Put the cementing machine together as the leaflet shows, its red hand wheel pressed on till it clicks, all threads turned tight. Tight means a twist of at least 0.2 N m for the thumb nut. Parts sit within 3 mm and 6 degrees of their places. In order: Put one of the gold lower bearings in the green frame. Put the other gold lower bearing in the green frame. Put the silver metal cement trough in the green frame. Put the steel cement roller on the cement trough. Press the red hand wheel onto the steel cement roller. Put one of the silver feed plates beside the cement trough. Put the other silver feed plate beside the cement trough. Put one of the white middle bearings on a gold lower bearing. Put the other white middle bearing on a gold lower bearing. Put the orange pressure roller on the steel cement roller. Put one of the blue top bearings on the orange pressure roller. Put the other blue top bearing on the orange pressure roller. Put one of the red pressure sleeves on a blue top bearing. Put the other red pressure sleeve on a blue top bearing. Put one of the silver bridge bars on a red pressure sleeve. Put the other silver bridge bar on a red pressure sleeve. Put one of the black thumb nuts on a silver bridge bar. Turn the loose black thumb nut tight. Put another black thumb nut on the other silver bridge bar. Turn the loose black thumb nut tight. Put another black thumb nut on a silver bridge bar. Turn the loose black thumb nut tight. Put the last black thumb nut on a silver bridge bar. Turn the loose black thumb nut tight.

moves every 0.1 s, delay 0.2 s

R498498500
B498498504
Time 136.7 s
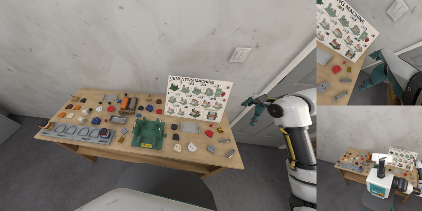C550 R609605327500600500519500598096t515488623i521606624m504606625r487607622l472604602e607604238

B494492514
B490484528
B485476541
B482471550
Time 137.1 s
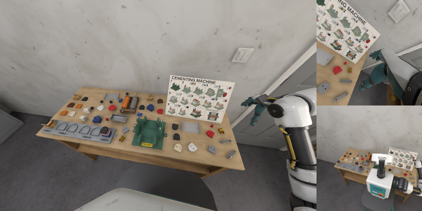C550 R610605326500600500519500598096t515488623i521606624m504606625r487607622l472604602e609603237

B480468554
B480468554
B482471551
B485476542
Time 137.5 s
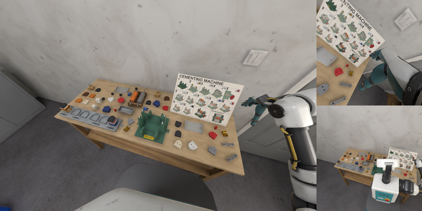C550 R609605327500600500519500598096t515488623i521606624m504606625r487607622l472604602e607604238

B489482531
B494491517
B496496510
R497499503 B492494516
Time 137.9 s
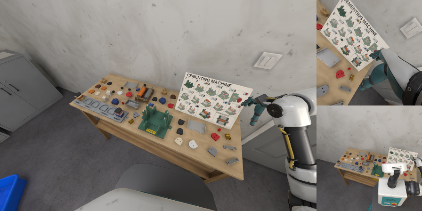C550 R608605327500600500519500598096t515488623i521606624m504606625r487607622l472604602e605604240

B485487530
B478480544
B473476554
B471474559
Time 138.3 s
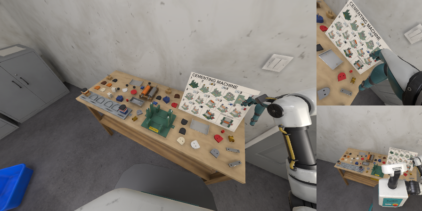C550 R610605326500600500519500598096t515488623i521606624m504606625r487607622l472604602e609603236

B472474559
B476477552
B480482543
B487488528
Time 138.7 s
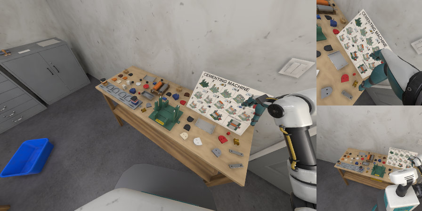C550 R609605327500600500520500598096t515488623i521606624m504606625r487607622l472604602e606604239

B494495513
hold
hold
hold
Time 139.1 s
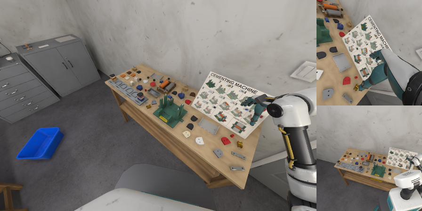C550 R609605327500600500519500598096t515488623i521606624m504606625r487607622l472604602e605605239

hold
hold
hold
hold
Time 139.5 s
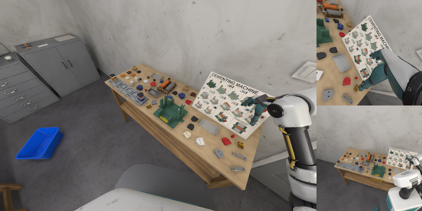C550 R609605327500600500519500598096t515488623i521606624m504606625r487607622l472604602e607604238

hold
R503508498500492500500t500505501i500495501m500494500r500494500l500496502
R509518494500485500500t500512501i500488501m500488500r500488500l500491505
R513524491500481500500i500486501m500488500r500488500l500492504
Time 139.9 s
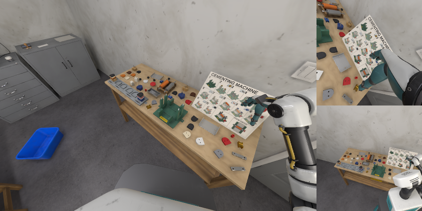C550 R609606326500600500516500599096t515489623i521604625m504605625r487605622l472604603e608603236

R512524491500480500500t500513500i500488500m500488500r500488500l500494503
R511524492500480500500t500512500i500489500m500488500r500488500l501492503
R511524493500480500500t500513500i500489500m500488500r500488500l501492503
R512524493501480500500t500513500i500489500m500488500r500488500l501490502
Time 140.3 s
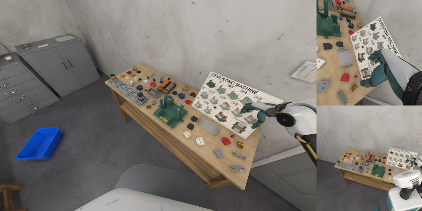C550 R614616323500600499491501600069t515505624i521588626m504589625r488589622l472594607e617589223

R513524493501480500500t500501500i500498500m500496500r500494500l500491500
R513524493500480500500t501511499i500495499m500497499r500495500l500491500
R512524493500480500500t500502500i500495500m500495500r500496500l499499499
R512524492500480500500t500503500i500495500m500495500l500496500
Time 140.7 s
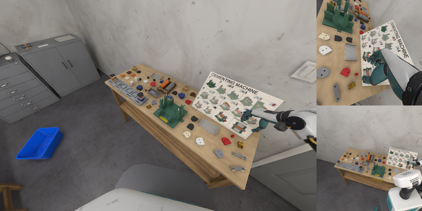C550 R620626320500600500465500594051t515514624i521580625m504580625r488579622l473581609e619585220

R512524492500480500500t499501500
R512523492500480500500t501515497i500493498m500497499
R511523492500480500500t500502500i500499500m500499500
R512523492500480500500t501509499i500495500m500496500
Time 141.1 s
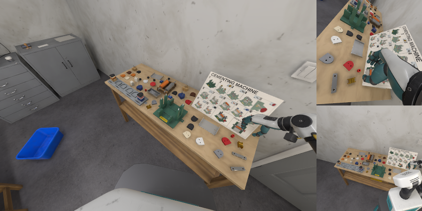C550 R625635317500600500441500581038t515521624i521573625m504575625r488575622l473578609e616591224

R512524492500480500500t499493502i500504501m500501501
R511524492500480499500m500501500
R511523492500480499500
R509519493500483499500t500497500i500501500
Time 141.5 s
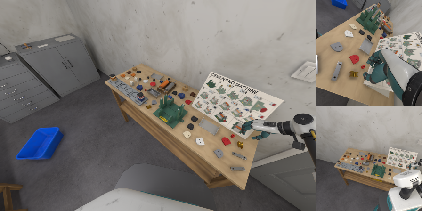C550 R630645314500600500422500563037t515522624i521573625m504574625r488575622l473577609e612598232

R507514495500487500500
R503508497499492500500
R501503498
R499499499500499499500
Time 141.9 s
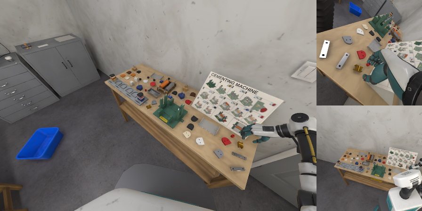C550 R633652312499600500412499547040t515519625i521574625m504574625r488575622l473577609e609600240

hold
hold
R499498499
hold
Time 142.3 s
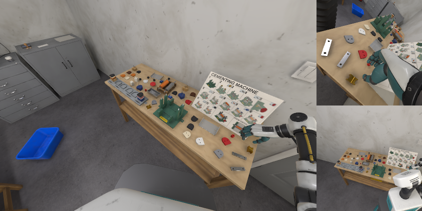C550 R633652312500600500411500546041t515519625i521574625m504574625r488575622l473577609e609601241

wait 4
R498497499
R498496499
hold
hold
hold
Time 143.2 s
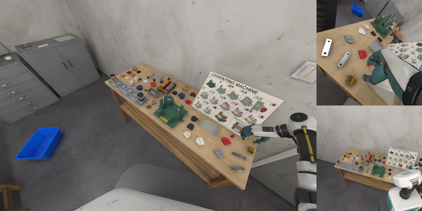C550 R633652312500600500411500546041t515519625i521574625m504574625r488575622l473577609e609600240

R509499491500505500500
R519499484500509500500
R524499481499510500500
R519499484500508500500
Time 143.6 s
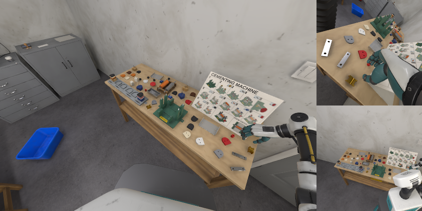C550 R635652310500600500413500550041t515519625i521574625m504575625r488575622l473577609e611599237

R514499488500507500500
R510499491500505500500
R505498495500503500500
hold
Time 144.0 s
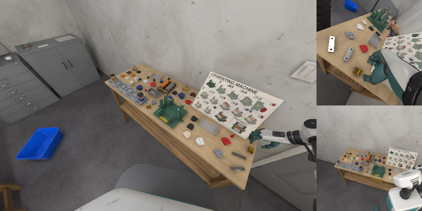C550 R642652305500600500419500559041t515519625i521574625m504575625r488575622l473577609e613595233

R500498499
hold
hold
hold
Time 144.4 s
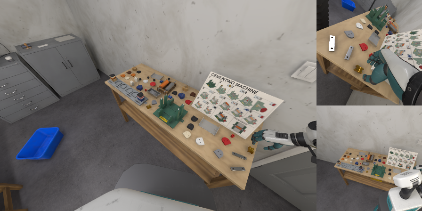C550 R644652304500600500420500560041t515519625i521574625m504575625r488575622l473577609e614595233

R494512498500500499500
R491525496
R491535496
R496533498
R497521499
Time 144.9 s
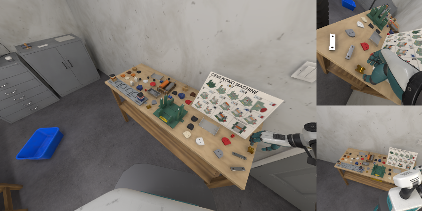C550 R642659303500600500420500560041t515519625i521574625m504574625r488575622l473577609e611598233

R498508499
hold
hold
hold
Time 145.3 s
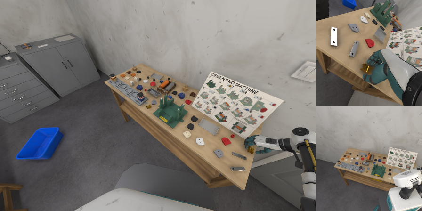C550 R641666303500600500420500560041t515519625i521574625m504574625r488575622l473577609e609601235

R499500500
R499502500
R499503500
R499503500
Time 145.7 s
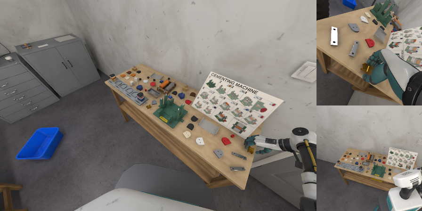C550 R642667303500600500420500560041t515519625i521574625m504574625r488575622l473577609e609601236

R499503499
R498504499
R498498499
hold
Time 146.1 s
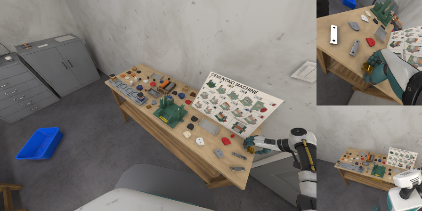C550 R642668303500600500420500560040t515519625i521574625m504574625r488575622l473577609e609602237

R499498499
hold
hold
hold
R499497499
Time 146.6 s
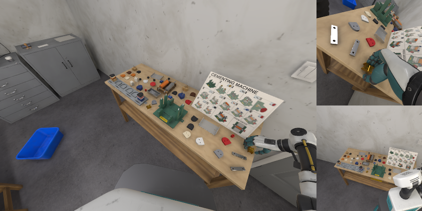C550 R642668303500600500420500560040t515519625i521574625m504574625r488575622l473577609e609602236

R499496499
hold
hold
R498497500
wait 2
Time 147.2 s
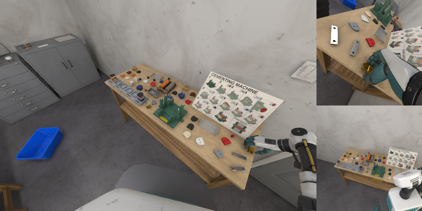C550 R642668303500600500420501560040t515519625i521574625m504574625r488575622l473577609e609602236

R499498499
hold
Rt500513500i500488500m500489500r500488500l500489500
R498498501
Rt500513500i500488500m500488500r500487500l500489500
Rt500501499i500499499m500501500r500495500l500494500
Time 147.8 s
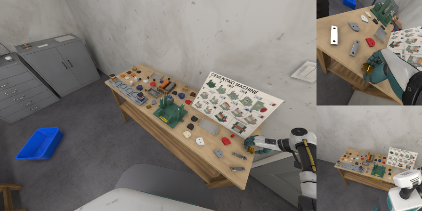C550 R642668303500600500420501560024t515528625i521566626m504567625r488567622l473569609e609601236

Rt501508497i500497498m500501499
Rt502517494i499493497m500499498
Rt502521493i499490497m500496498
Rt502518494i499489497
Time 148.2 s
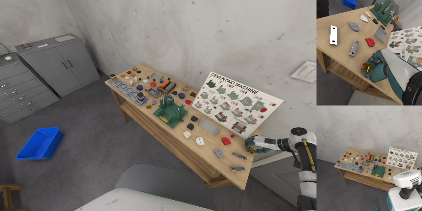C550 R641668304500600500420501560019t515531624i521565625m504566625r488562622l472563609e609602236

Rt502518494i500487496m500494498r500498500l500499500
Rt502517494i500486496m500493498
hold
Rt502518494l500499500
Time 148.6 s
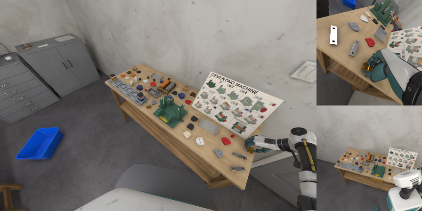C550 R641668304500600500420501560018t515533623i521565625m504566625r488560622l472562609e609602236

hold
R498496499
R498488499
R499478499
R499464501
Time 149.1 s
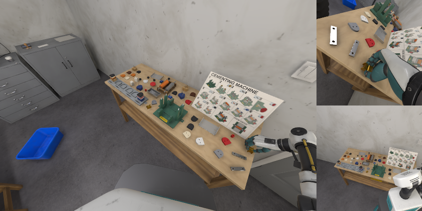C550 R641667303500600500420500560017t515532624i521564625m504565625r488560622l472562609e609601235

R496455502
R492447507500501500500
R489444511500502500500
R487442515500503500500
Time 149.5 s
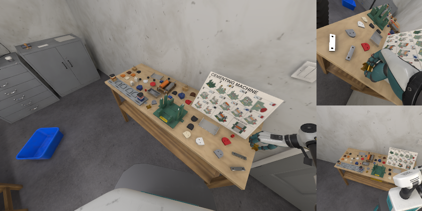C550 R640652305501600500420501560017t515532624i521564625m504565625r488560622l472562609e614595230

R486442517500504500500
R485442518500504501500
R486446516500503501500
R491464510
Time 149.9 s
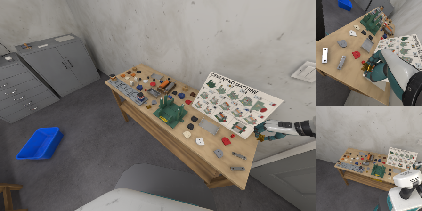C550 R635630311501600500423501564017t515532624i521564625m504565625r488560622l472562609e618587229

R495484504501501500500
hold
hold
hold
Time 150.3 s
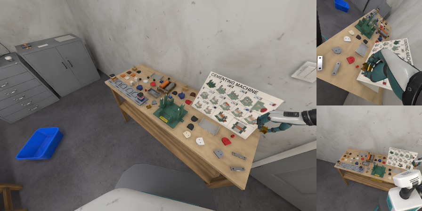C550 R633621314500600500424500565017t515532624i521564625m504565625r488560622l472562609e619585230

B501502500
B503508500
B505517500
B508527499
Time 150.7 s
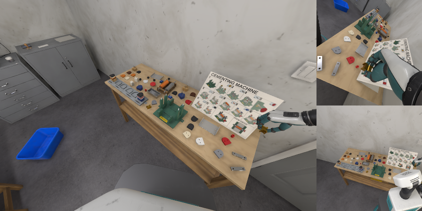C550 R633622314500600500424500565017t515532624i521564625m504565625r488560622l472562609e618585230

B511535499
B514543499
B516550499
B517557499
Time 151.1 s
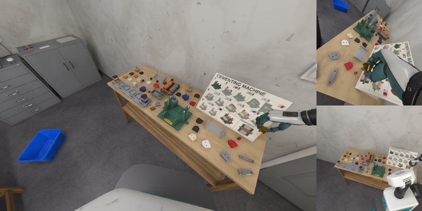C550 R632621314500600500424500565017t515532624i521564625m504565625r488560622l472562609e618585230

B519561499
B520565499
B521567499
B521568499
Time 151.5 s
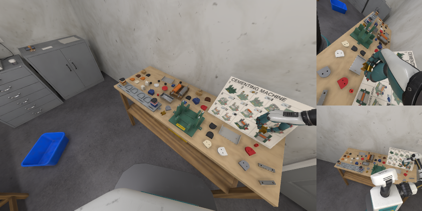C550 R633621314500600500424500565017t515532624i521564625m504565625r488560622l472562609e619585230

B521567499
B521566499
R500498499 B520564499
B519560499
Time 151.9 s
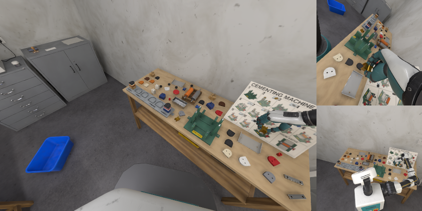C550 R634621314500600500424500565017t515532624i521564625m504565625r488560622l472562609e619585230

B517554499
Rt501517494m501493497 B515547499
B512539499
B510531499
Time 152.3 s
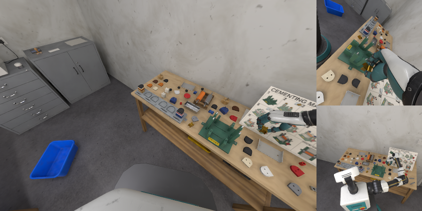C550 R634621314501600500424500565017t515532624i521564625m504565625r488560622l472562609e620585229

B507522500
B504514500
hold
hold
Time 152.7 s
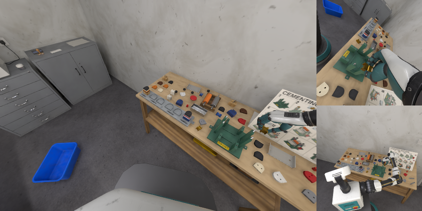C550 R634621313500600500424500565017t515532624i521564625m504565624r488560622l472562609e620585229

hold
hold
hold
hold
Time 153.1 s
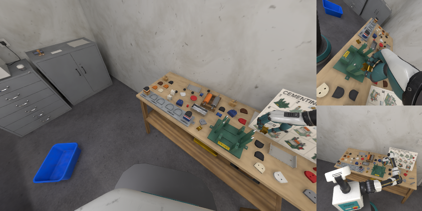C550 R633622314500600500424500565017t515532624i521564625m504565624r488560622l472562609e619585230

hold
hold
hold
R496508498
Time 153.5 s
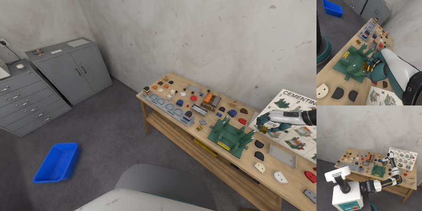C550 R633621314500600500424500565017t515532624i521564625m504565624r488560622l472562609e619585230

R493517497
R493522497
R497519499
R498515499
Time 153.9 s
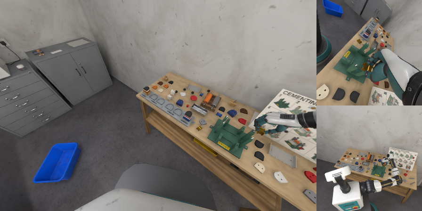C550 R632627313500600500424500565017t515532624i521564625m504565624r488560622l472562609e618587228

R499512499
R499506499
hold
hold
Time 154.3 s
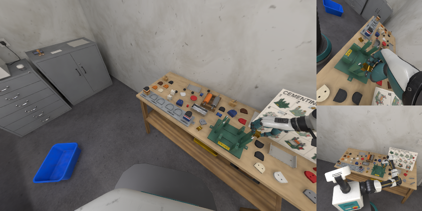C550 R632633313500600500424500565017t515532624i521564625m504565624r488560622l472562609e617589228

Rt503518494
R499498500
hold
hold
hold
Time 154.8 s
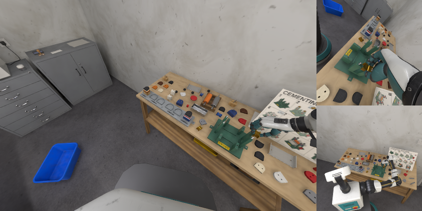C550 R632633313500600500424500565017t515532624i521564625m504565624r488560622l472562609e617590229

R497498500499501501500
R496499502498502502500
R495501503498502503500
R496502503498502502500
R497503501
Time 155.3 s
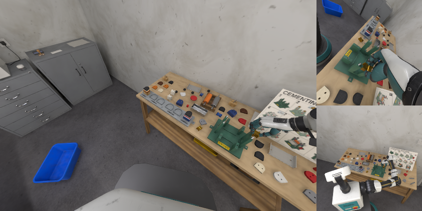C550 R631633314498600499425499567017t515532624i521564625m504565624r488560622l472562609e616591230

R498503500499501500500
R498504499
R498504500
R499504500
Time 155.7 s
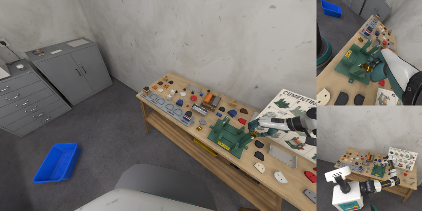C550 R631635314497600497427500568017t515532624i521564625m504565624r488560622l472562609e615593231

R499504500
R499503499
hold
hold
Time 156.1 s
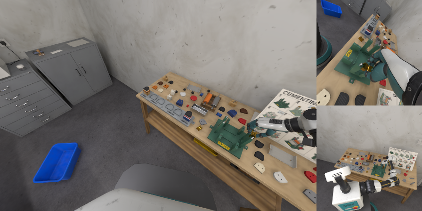C550 R631637314497600497426500568017t515532624i521564625m504565624r488560622l472562609e614594232

Rt501517494r500498499
hold
R499500500
R499506500
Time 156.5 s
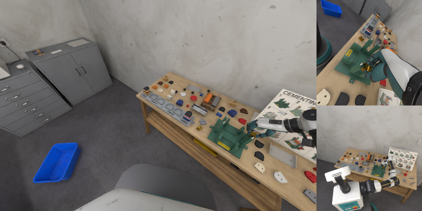C550 R631638314497600497426500568017t515532624i521564625m504565624r487559622l472562609e614594232

R498515499
R499527499
R499534499
R498534500497500497500
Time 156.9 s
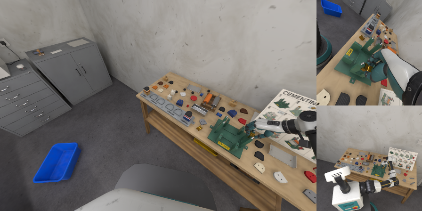C550 R631643314497600497426500568018t515531624i521563625m504564624r487560622l472562609e613597233

R498529500494500494500t502518494r501496499
R497520501493499492500
R498513501494499493500
R498507500496500495500
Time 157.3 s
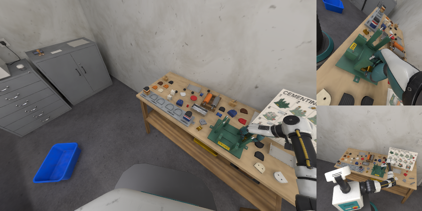C550 R630655314502600491426508567018t515531624i521563625m504564624r488560622l472562609e607604238

hold
hold
hold
R499499500500500500500
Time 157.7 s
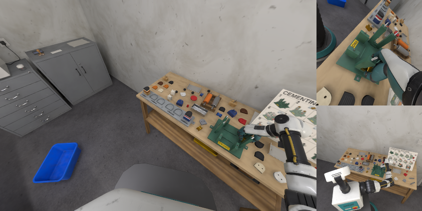C550 R631657315507599489427513567018t515530624i521562625m504563624r488559621l473560609e605606239

hold
hold
Rt502520494i499490497m500496499r500498499l498502500
R499498500
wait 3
Rt502519494
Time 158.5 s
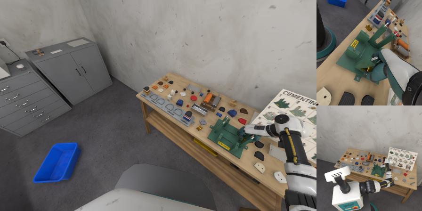C550 R630657315507599489427512567018t515530624i521563625m504564624r488559621l473560609e605605239

Rt501509498i500495499m500498500r500499500l499501500
Rt500499500i500501500m500501500r500501500l500501500
R499499500t500498500i500502500m500502500r500503500l500503500
Rt500496500i500504500m500505500r500505500l500504500
Ri500504500
Rt500497500i500502500m500501500l499505501
Rl498505501
